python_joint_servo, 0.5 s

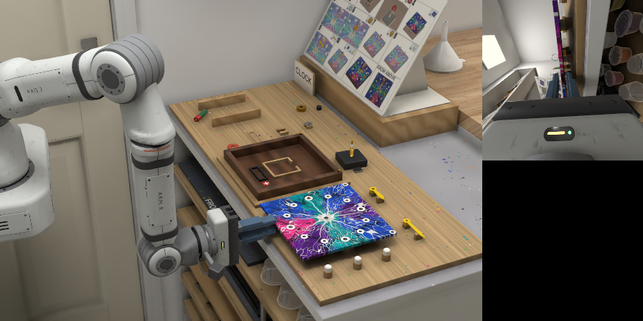R joints 43 63 118 -51 -90 -91, 578 -243 41, 99 15 0, -1 0 -100, 14. Torso joints 555. Base. Camera 234 -1494 952, 20 84 -51, 97 -24 -2
arm.servo_j([0.747, 1.102, 2.055, -0.897, -1.576, -1.580])
arm.gripper.move(0.014)
torso.move(0.555)
base.move(0.000, 0.000, 0.000)

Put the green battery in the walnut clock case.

arm.servo_j([0.748, 0.961, 2.216, -0.908, -1.472, -1.618])
